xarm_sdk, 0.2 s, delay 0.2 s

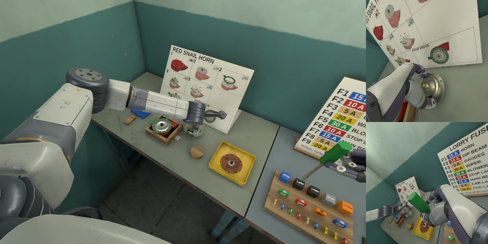R 475 -220 261, 8 95 -31, 100 -8 0, 11, tips 16 28 124, 15 64 125, 7 45 63, -10 43 56, -22 42 51. L 613 193 39, 0 0 -100, -92 -40 0, 63, tips 15 -7 124, 24 -84 126, 7 -86 125, -10 -43 56, -22 -42 51. Base. Head 24 48. Camera 123 32 645, 61 27 -74, 41 -91 0
right.set_servo_cartesian([474.9, -220.5, 261.2, -179.4, -72.0, 84.7])
right.set_gripper_position(100)
right.move_thumb(15.5, 28.4, 124.0)
right.move_index(15.3, 64.2, 125.1)
right.move_middle(6.9, 45.0, 63.1)
right.move_ring(-10.0, 43.1, 55.9)
right.move_little(-22.0, 42.0, 50.5)
left.set_servo_cartesian([613.5, 193.0, 38.8, 180.0, 0.3, -66.3])
left.set_gripper_position(558)
left.move_thumb(15.2, -7.1, 124.4)
left.move_index(24.2, -84.3, 125.5)
left.move_middle(6.6, -86.1, 124.8)
left.move_ring(-10.1, -43.3, 55.8)
left.move_little(-21.7, -41.6, 50.7)
base.move(0.0, 0.0, 0.0)
head.move(24.1, 48.0)

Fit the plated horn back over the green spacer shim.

right.set_servo_cartesian([474.4, -220.4, 261.5, -179.4, -72.0, 84.7])
right.set_gripper_position(0)
right.move_thumb(16.5, 40.3, 121.1)
right.move_index(17.0, 51.9, 121.2)
right.move_middle(6.9, 45.1, 63.2)
right.move_ring(-10.1, 43.3, 55.8)
right.move_little(-21.6, 42.1, 50.4)
left.set_servo_cartesian([604.3, 214.4, 97.4, 180.0, 0.3, -66.0])
left.set_gripper_position(427)
left.move_thumb(16.1, -19.5, 124.4)
left.move_index(23.5, -75.6, 125.2)
left.move_middle(6.4, -81.4, 124.3)
left.move_ring(-10.4, -42.8, 56.0)
left.move_little(-21.3, -41.6, 50.6)
head.move(23.9, 48.0)
